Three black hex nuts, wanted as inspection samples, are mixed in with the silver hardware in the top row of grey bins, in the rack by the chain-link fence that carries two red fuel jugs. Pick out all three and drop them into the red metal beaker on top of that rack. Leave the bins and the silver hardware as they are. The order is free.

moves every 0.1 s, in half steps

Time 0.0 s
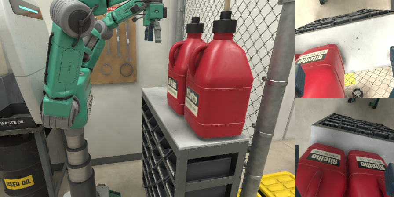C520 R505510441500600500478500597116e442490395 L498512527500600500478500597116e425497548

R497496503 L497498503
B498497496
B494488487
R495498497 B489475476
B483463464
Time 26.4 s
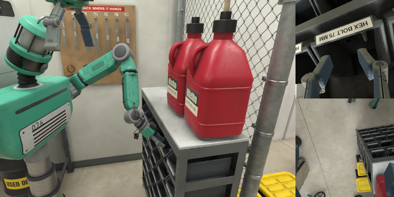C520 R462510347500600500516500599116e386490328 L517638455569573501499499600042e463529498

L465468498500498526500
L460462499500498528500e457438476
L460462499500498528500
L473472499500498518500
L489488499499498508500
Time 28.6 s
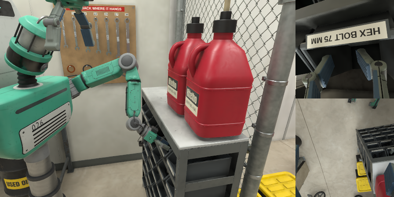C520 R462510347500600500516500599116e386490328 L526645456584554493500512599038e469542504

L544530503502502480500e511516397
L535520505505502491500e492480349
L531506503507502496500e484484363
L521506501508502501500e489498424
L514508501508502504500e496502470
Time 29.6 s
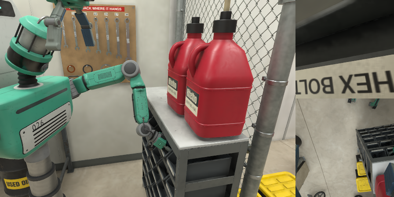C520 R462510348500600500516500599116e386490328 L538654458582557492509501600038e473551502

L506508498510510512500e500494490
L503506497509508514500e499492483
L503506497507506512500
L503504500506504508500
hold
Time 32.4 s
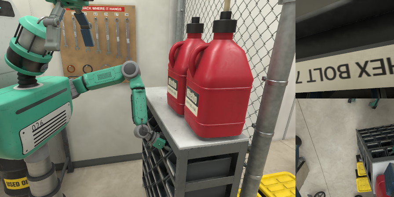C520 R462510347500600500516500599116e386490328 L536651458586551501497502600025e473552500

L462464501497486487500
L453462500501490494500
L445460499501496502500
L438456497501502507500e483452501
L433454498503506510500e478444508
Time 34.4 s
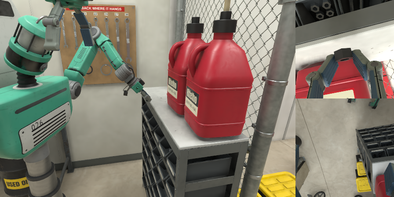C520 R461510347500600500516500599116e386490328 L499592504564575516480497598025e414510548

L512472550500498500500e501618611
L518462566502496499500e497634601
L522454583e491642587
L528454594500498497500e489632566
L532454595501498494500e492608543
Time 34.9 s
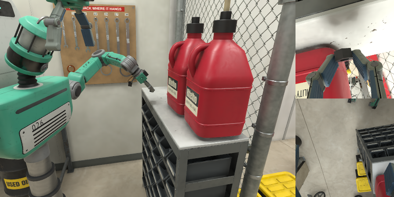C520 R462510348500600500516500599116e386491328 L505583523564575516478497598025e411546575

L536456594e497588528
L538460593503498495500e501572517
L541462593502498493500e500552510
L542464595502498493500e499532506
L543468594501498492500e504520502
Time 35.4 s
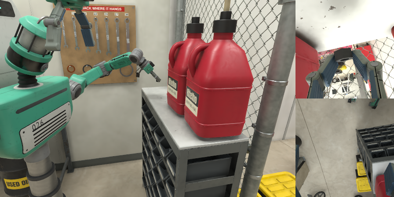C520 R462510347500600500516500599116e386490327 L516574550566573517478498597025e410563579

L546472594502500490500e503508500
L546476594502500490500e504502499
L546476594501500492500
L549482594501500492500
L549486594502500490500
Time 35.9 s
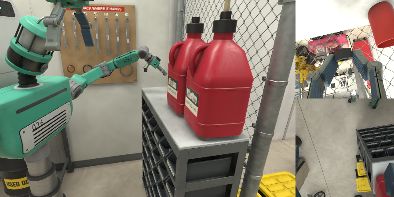C520 R462510347500600500516500599116e386490327 L529569576571569517478499598025e412563579

L551492593502500490500
L549498592501500492500
L547502586501500492500
L544506578502498490500
L536504566
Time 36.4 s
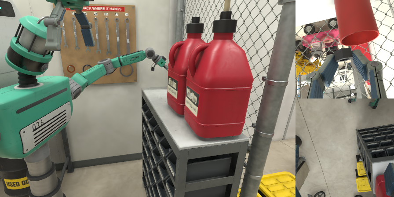C520 R462510347500600500516500599116e386490327 L542571601575564516478500598025e420557575

L528502550503500495500
L516496526502500496500
hold
hold
hold
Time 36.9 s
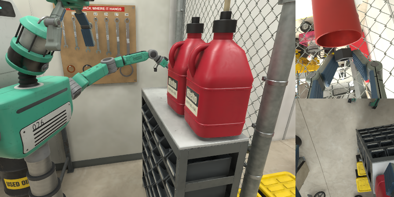C520 R462510347500600500516500599116e386490327 L546572608577562517478500598025e425555572

hold
hold
L496496495
L495496494
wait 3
L496496495500500500517
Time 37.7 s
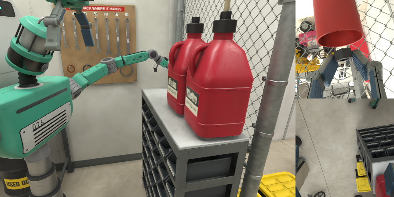C520 R462510347500600500516500599116e386491327 L546572608577562517478500598025e425555572

hold
hold
hold
hold
hold
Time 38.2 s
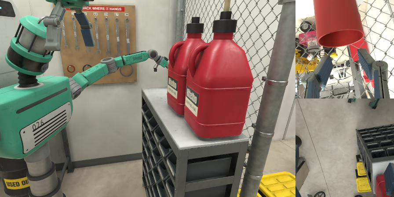C520 R462510347500600500516500599116e386490327 L546572608577562517478500598042e425555572

L489494486
L474490459500500503500
L458484433498500504500
L447482414498500504500
L444486404498500507500
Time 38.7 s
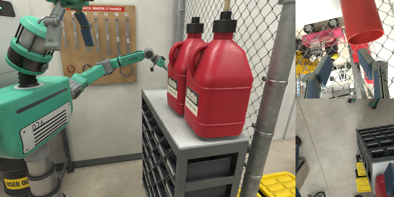C520 R461510347500600500516500599116e386490327 L537569592575564517478500597042e416558576

L443492399499500508500
L445498398498500507500
L446502400498500507500
L446508400496500508500e494522505
L447512398496500508500
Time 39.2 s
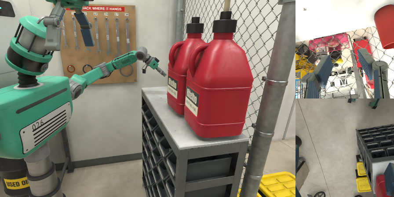C520 R461510347500600500516500599116e386491327 L523571565571569516477500597042e410565579

L450520399498500510500
L452520397499502508500
L453524396499502508500
L456526396496502508500
L459530397496502508500
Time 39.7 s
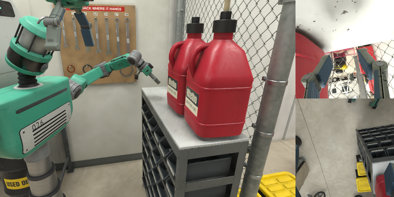C520 R462510347500600500516500599116e386491327 L512577538566573515478500597042e411564579

L462532397498500507500
L465534394498500507500
L468536395499502508500e542452473
L472536396499502508500e549452468
L475538397496502508500e551442458
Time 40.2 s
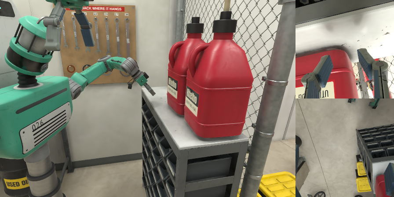C520 R462510347500600500516500599116e386491327 L504588510562578514478500597042e421552573

L478538394497502505500
L480538394497504505500
L486542395498504507500
L490542397498504507500
L495542396e575472415
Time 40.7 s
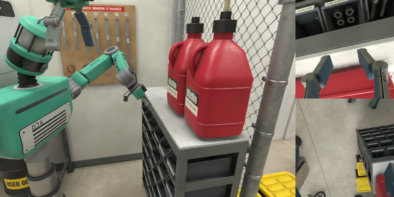C520 R462510347500600500516500599116e386491328 L500600482558581512480500598042e439536554

L500542396498504504500e576484409
L504544398498504507500e572492405
L510544399497506505500e566500401
L516546399498506504500e562510402
L522544401498506504500e558520403
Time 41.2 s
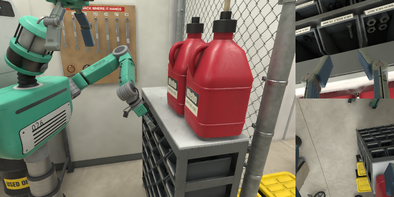C520 R462510347500600500516500599116e386490328 L504613454554584510483499599042e458533528

L528546402498506504500e552528406
L532544404498506501500e545532406
L535544407498508501500e539538411
L537542410498508501500e532542416
L538540420498506501500
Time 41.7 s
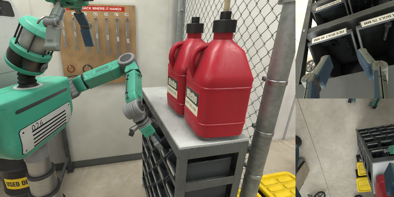C520 R462510347500600500516500599116e386490328 L513627429552585507489499599042e470542503

L532532435498506501500
L523520455
L510506481
hold
L501494504
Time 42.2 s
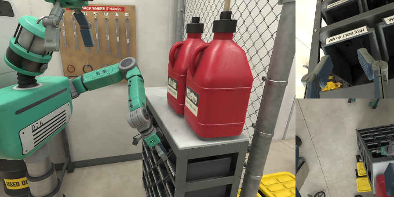C520 R461510347500600500516500599116e386490328 L517631421551586505491500600042e472547492

hold
L508502504499500493496
L521514506498500481500
L530524509496500470500e508524494
L536528509496500464500e510532490
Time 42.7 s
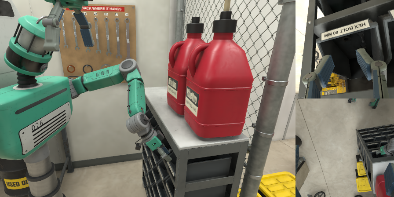C520 R461510347500600500516500599116e386490328 L523635422565576504491503600038e473549492

L538530508495498463500
L540530508495498463500
L543532508495500465500
L547534510495502468500
L547534510495502475500
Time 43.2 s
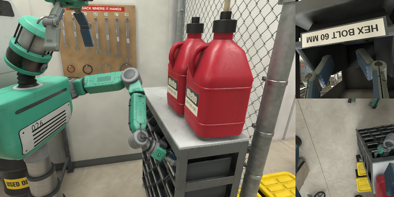C520 R461510347500600500516500599116e386490328 L535645424585553501493509599038e475560488

L544532510497504484500
L538528508499508496500
L531528506499510506500
L523522502502510512500
L511518501504510515500
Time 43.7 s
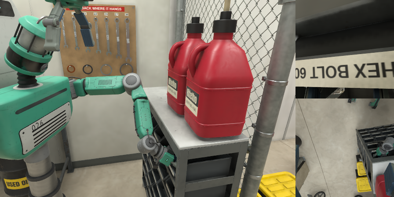C520 R462510347500600500516500599116e386490328 L544653425583555495500509600038e476567488

L506512501504510515500
L501508502504510515500
L498506501506508513500
L497504500506506513500
L496504498504506515500
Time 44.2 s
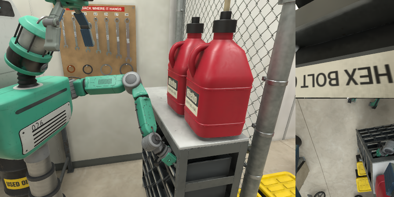C520 R461510347500600500516500599116e386490328 L544656424575566492506505600038e476565488

L497502500505506512500
L498500501505506509500
hold
L496498501
hold
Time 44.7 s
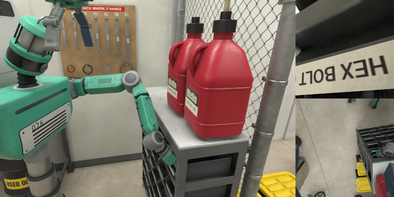C520 R461510347500600500516500599116e386490328 L544656424571570491509503600038e476564487

L497498503498500501473
hold
hold
L498496501
hold
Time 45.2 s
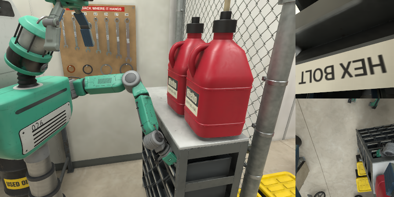C520 R461510347500600500516500599116e386490328 L544656424570570491509504599025e476564488

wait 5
L498498504
L499498506
hold
L498498504
hold
hold
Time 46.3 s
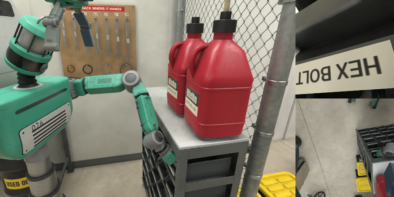C520 R461510347500600500516500599116e386490328 L544656425571570491509504599025e476564488

L498496501498496494500
L497494500497490487500
L497490500496488483500
L499486498495488481500
L496482501493486479500
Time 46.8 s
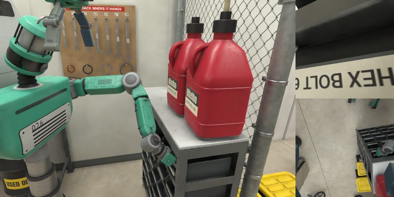C520 R462510347500600500516500599116e386490328 L544655424579562495502506600025e476566487

L491478502495486478500
L481468502498486478500
L468458503499486480500
L452450501501488486500e498484494
L438446500506494495500e495466497
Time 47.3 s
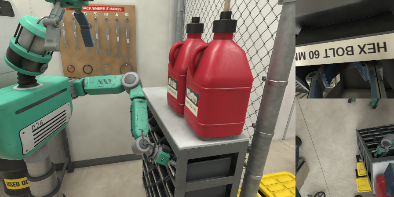C520 R462510347500600500516500599116e386490328 L537647424588547504491508599025e476564484

L423440501508500506500e491446505
L415436500510502515500e487434513
L420436519510502518500
L429436543507500515500
L442438565503496513500
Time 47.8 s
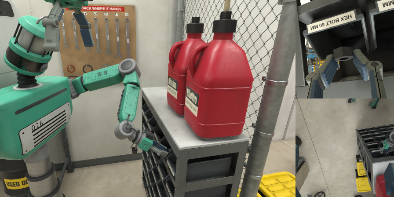C520 R461510346500600500516500599116e386490328 L517630428583555507492500600025e472547491

L452440581500494510500
L457440590502494509500
L461440591502494509500e466456590
L467440592501492507500e461462597
L471442594501494507500e451466597
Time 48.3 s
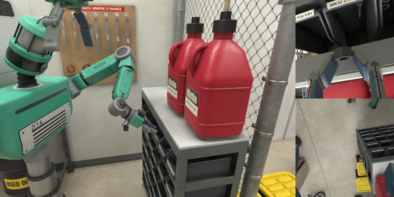C520 R461510347500600500516500599116e386490328 L505614451578561511487499599025e463533515

L475444596501494507500e443470604
L481444596501494507500e435480607
L486444600e427492609
L492446600501496504500e423504608
L496448602e419518606
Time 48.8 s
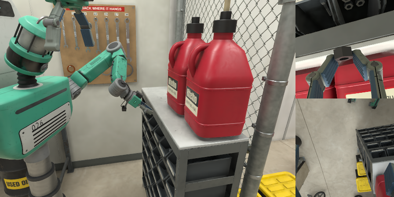C520 R461510347500600500516500599116e386490328 L501600477575565514483498599025e444528544

L499450599500496503500e418530601
L504454600e420544592
L509454602e424558581
L513456601e430576576
L516458601e446598563
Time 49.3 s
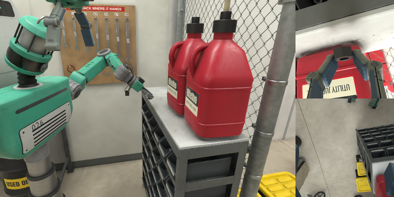C520 R461510347500600500516500599116e386490328 L503588505573566514482499598025e421543570

L521460602502498499500e458604550
L526462601e464592538
L528464601500498497500e468572524
L530466600e473558517
L534468599500498497500e482540510
